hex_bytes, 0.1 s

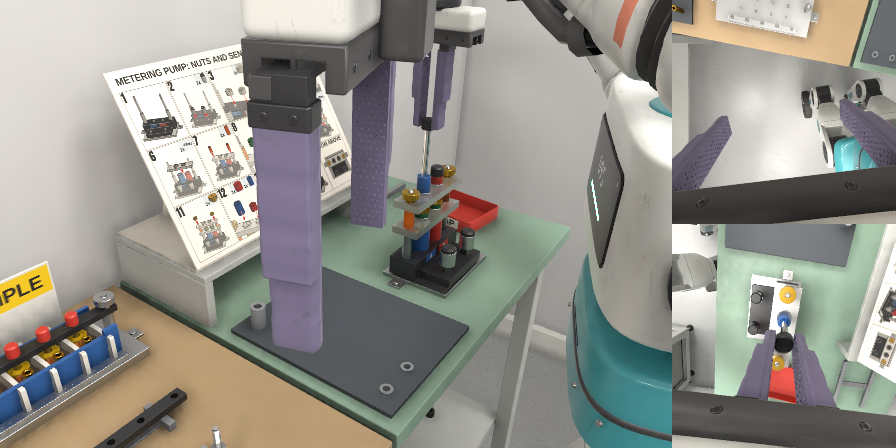R 145 279 873, 0 100 0, -80 0 59, 20. L 2 184 303, 0 100 0, 31 0 95, 128. Base. Camera 549, 0 47 88, 100 0 0

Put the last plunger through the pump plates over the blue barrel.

7FE800845800800800FF3800800800800800800000800800800
